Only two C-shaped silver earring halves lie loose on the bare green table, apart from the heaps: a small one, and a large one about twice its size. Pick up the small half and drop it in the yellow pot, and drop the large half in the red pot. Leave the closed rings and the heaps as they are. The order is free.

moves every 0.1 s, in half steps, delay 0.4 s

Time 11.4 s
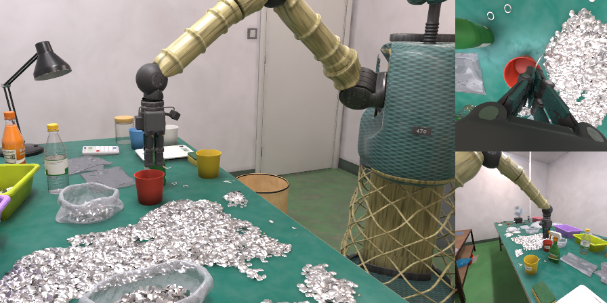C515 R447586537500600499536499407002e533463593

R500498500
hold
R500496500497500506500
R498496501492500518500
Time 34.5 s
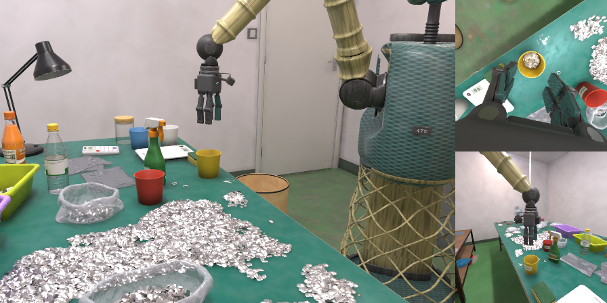C515 R485566599500600500462500408060e574428610

hold
hold
hold
hold
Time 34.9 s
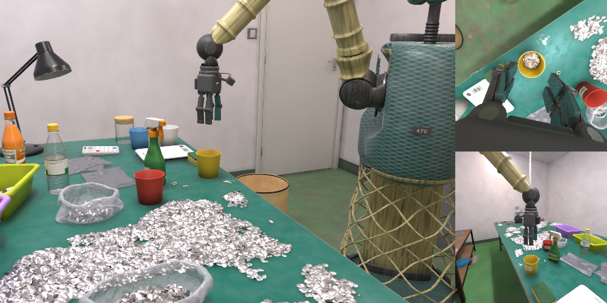C515 R485566599500600500462500408060e574428610

hold
hold
hold
hold
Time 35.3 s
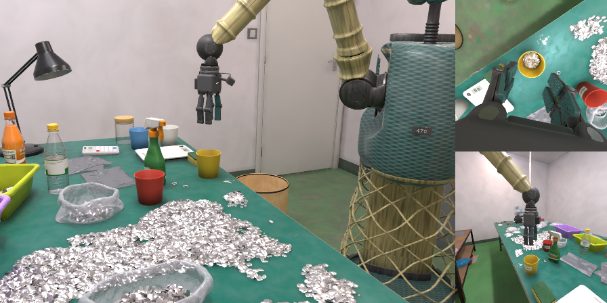C515 R485566599500600500462500408060e574428610

hold
hold
hold
hold
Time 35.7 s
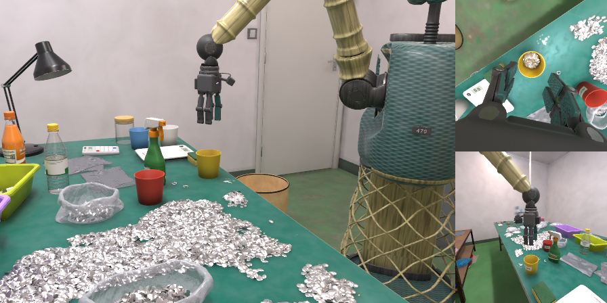C515 R485566599500600500462500408060e574428610

hold
hold
hold
hold
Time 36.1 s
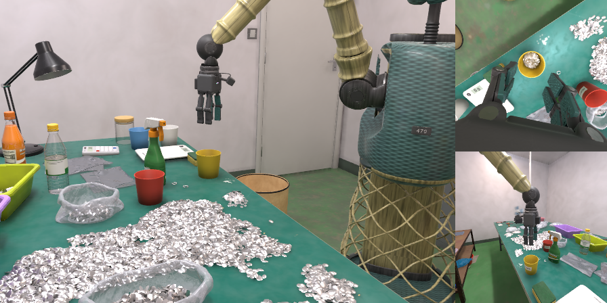C515 R485566599500600500462500408060e574428610

hold
hold
hold
hold
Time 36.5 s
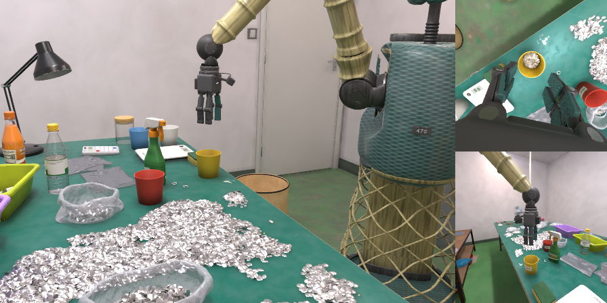C515 R485566599500600500462500408060e574428610

hold
hold
hold
hold
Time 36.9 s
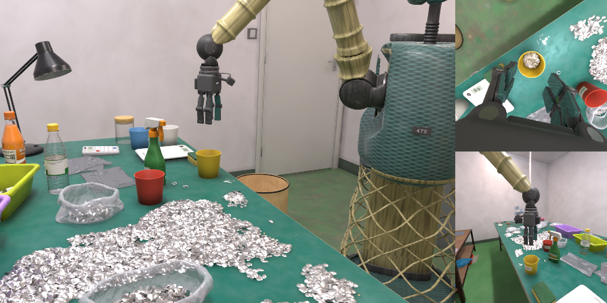C515 R485566599500600500462500408060e574428610

hold
hold
hold
hold
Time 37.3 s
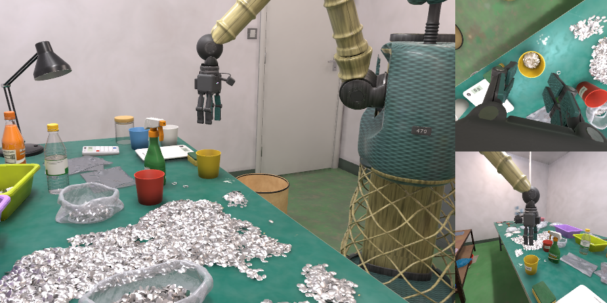C515 R485566599500600500462500408060e574428610

hold
hold
hold
hold
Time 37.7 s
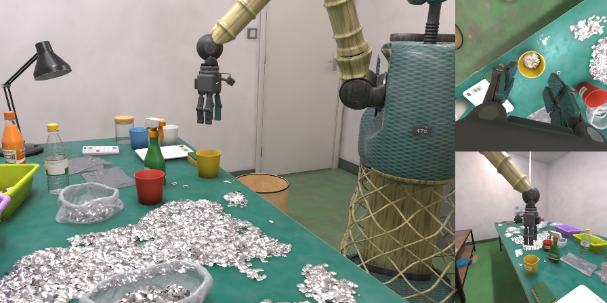C515 R485566599500600500462500408060e574428610

hold
hold
hold
hold
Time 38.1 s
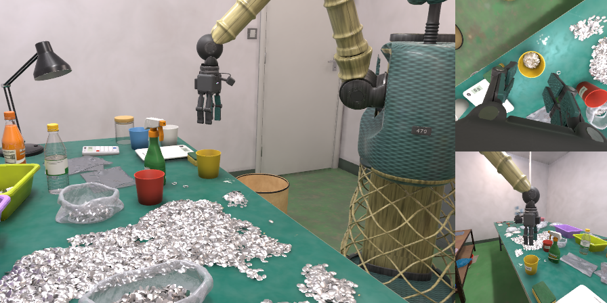C515 R485566599500600500462500408060e574428610

hold
hold
hold
hold
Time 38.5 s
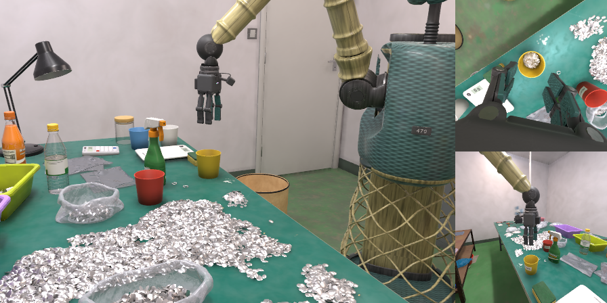C515 R485566599500600500462500408060e574428610

hold
hold
hold
hold
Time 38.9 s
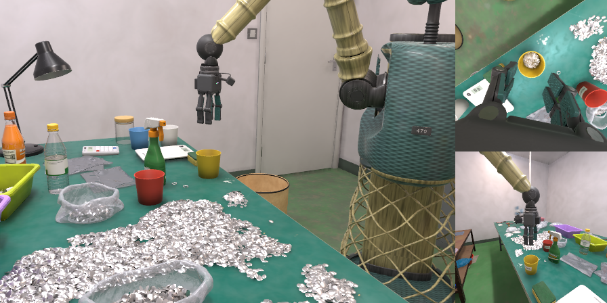C515 R485566599500600500462500408060e574428610

hold
hold
hold
hold
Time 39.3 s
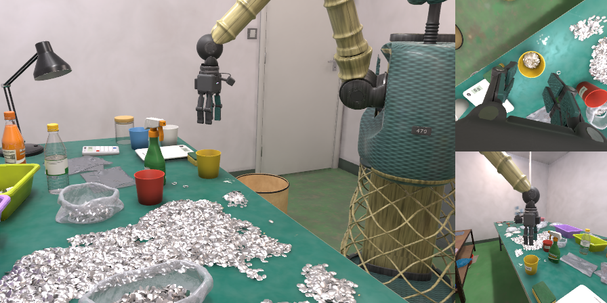C515 R485566599500600500462500408060e574428610

hold
hold
hold
hold
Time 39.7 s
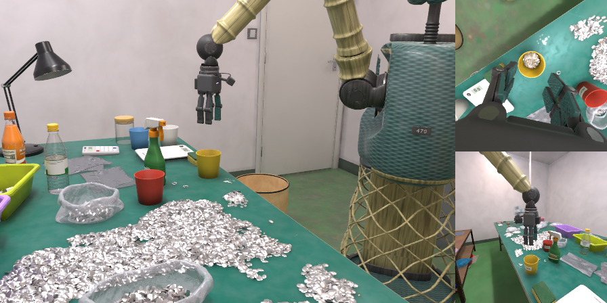C515 R485566599500600500462500408060e574428610

hold
hold
hold
hold
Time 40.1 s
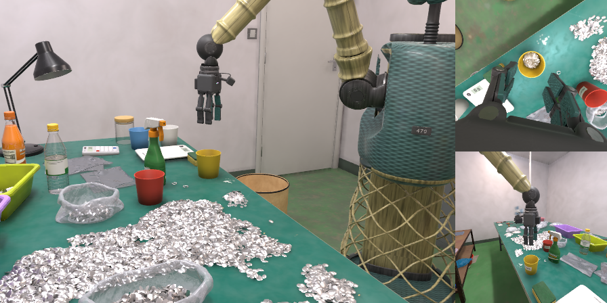C515 R485566599500600500462500408060e574428610

hold
hold
hold
hold
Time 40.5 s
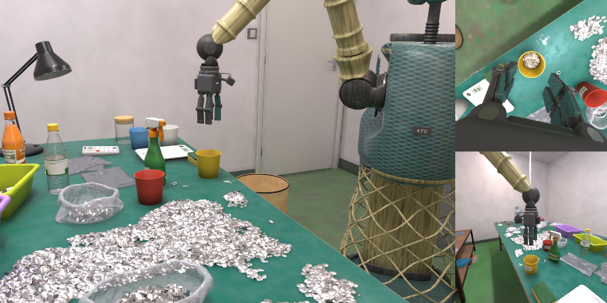C515 R485566599500600500462500408060e574428610

hold
hold
hold
hold
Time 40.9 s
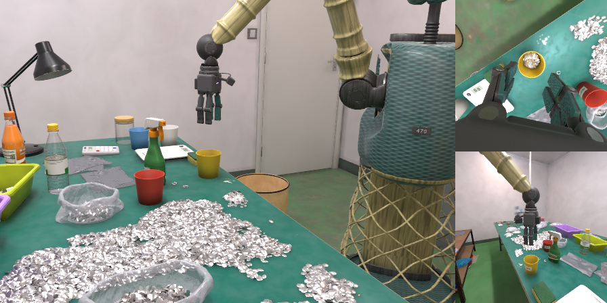C515 R485566599500600500462500408060e574428610

hold
hold
hold
hold
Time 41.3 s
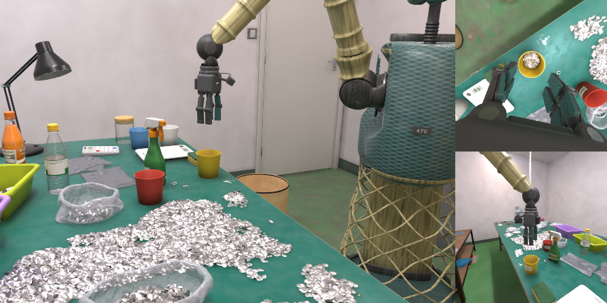C515 R485566599500600500462500408060e574428610

hold
hold
hold
hold
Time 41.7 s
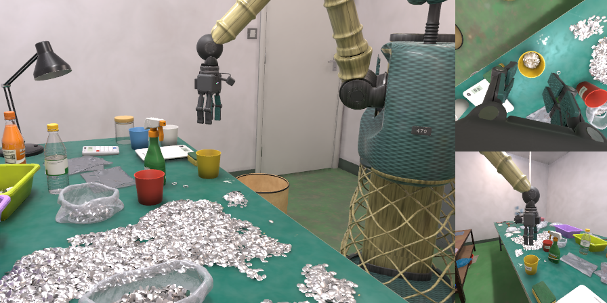C515 R485566599500600500462500408060e574428610

hold
hold
hold
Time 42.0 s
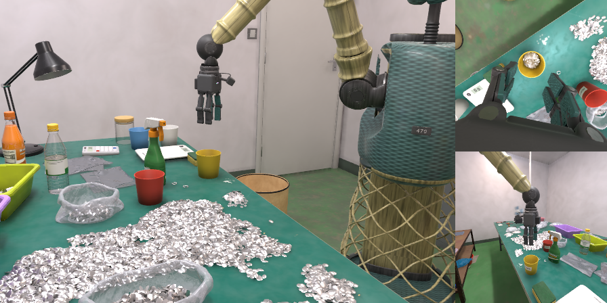C515 R485566599500600500462500408060e574428610

hold
hold
hold
hold
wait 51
done
